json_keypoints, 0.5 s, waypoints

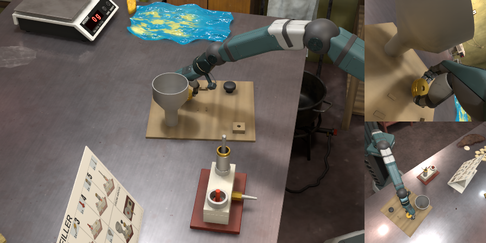R 555 -574 46, -13 -25 -96, 88 -48 0, 43, tips 15 17 124, 24 76 125, 7 76 125. Base. Camera 1096 990 1334, -24 -72 -65, -94 33 -1
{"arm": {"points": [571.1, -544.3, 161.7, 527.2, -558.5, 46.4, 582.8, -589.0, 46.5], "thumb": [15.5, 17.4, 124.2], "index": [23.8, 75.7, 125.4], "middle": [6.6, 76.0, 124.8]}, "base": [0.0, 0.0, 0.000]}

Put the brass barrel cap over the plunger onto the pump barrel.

{"arm": {"points": [549.4, -487.8, 294.3, 512.3, -506.3, 179.1, 555.4, -528.6, 179.0], "thumb": [16.2, 33.2, 121.2], "index": [22.8, 67.1, 123.3], "middle": [6.4, 68.4, 122.9]}}
